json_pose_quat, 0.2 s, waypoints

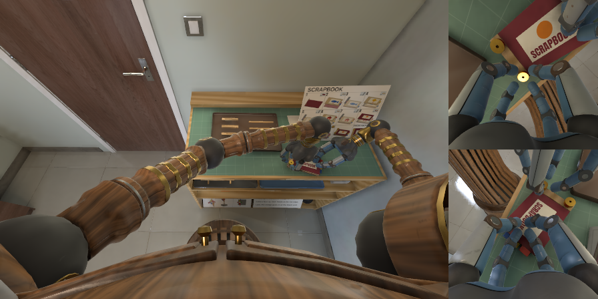R 473 -496 42, -26 72 -64, 82 -19 -54, 15, tips 0 -18 179, 18 -1 179, 0 17 178, -17 0 178. L 481 -363 50, 0 0 -100, -17 -98 0, 36, tips 0 28 178, 27 0 179, 0 -27 179, -28 0 179. Base. Camera 101 -7 849, 50 -1 -87, -3 -100 0
{"right": {"position": [0.473, -0.496, 0.042], "rotation": [0.411, -0.765, -0.487, -0.094], "gripper": 0.015, "thumb": [0.000, -0.018, 0.179], "index": [0.018, -0.001, 0.179], "middle": [0.000, 0.017, 0.178], "ring": [-0.017, 0.000, 0.178]}, "left": {"position": [0.481, -0.363, 0.050], "rotation": [0.000, -0.996, 0.087, 0.002], "gripper": 0.036, "thumb": [0.000, 0.028, 0.178], "index": [0.027, 0.000, 0.179], "middle": [0.000, -0.027, 0.179], "ring": [-0.028, 0.000, 0.179]}, "base": [0.000, 0.000, 0.000]}

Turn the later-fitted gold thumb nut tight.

{"right": {"position": [0.472, -0.495, 0.036], "rotation": [0.411, -0.766, -0.486, -0.093], "gripper": 0.033, "index": [0.018, 0.000, 0.179], "middle": [-0.003, 0.034, 0.185], "ring": [-0.033, 0.003, 0.185]}, "left": {"position": [0.482, -0.362, 0.046], "rotation": [-0.001, -0.996, 0.087, 0.001], "thumb": [0.000, 0.028, 0.179], "index": [0.028, 0.000, 0.179], "middle": [0.000, -0.028, 0.179]}}
